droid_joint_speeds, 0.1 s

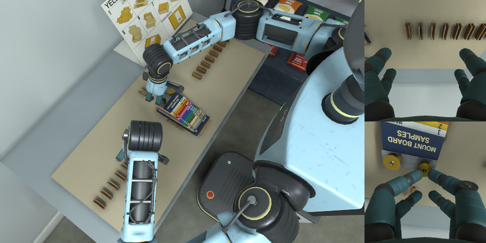R joints 80 9 -86 77 74 -86 -35, 510 28 956, 11 3 -99, -22 98 0, 7, tips 19 -11 130, 19 11 130, -19 13 130, -19 -13 130. L joints 46 65 -43 133 63 -96 -33, 432 239 1019, 34 1 -94, -1 100 1, 98, tips 19 57 131, 19 -57 131, -19 -57 132, -19 57 131. Torso joints 738. Base. Camera 195 328 1674, 23 -34 -91, -83 -55 -1

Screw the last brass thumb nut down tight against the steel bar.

[0.01, 0.06, -0.01, 0.03, 0.24, 0.14, -2.00, 1.00, 0.000, 0.049, -0.021, 0.000, -0.064, -0.023, 0.000, -0.062, -0.025, 0.000, 0.056, -0.025, 0.00, 0.00, 0.00, 0.00, 0.00, 0.00, 0.00, 0.12, 0.000, 0.000, 0.000, 0.000, 0.000, 0.000, 0.000, 0.000, 0.000, 0.000, 0.000, 0.000, 0.001, 0.000, 0.000, 0.00]
